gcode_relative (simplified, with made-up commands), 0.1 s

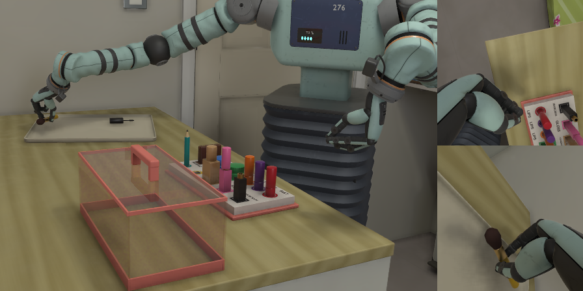R 314 -757 837, -36 -10 -93, 18 -98 4, 3, tips 13 27 104, 13 49 105, 5 36 59. L 621 115 957, -10 -88 -47, -4 -47 88, 0, tips 10 -34 103, 18 -38 104, 3 -42 105. Base. Camera 1553 234 1195, -91 -33 -27, -35 94 4

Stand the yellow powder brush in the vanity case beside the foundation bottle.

T1 G91 G1 X7.3 Y17.2 Z5.6 A2.8 B-1.6 C2.3 S0.0
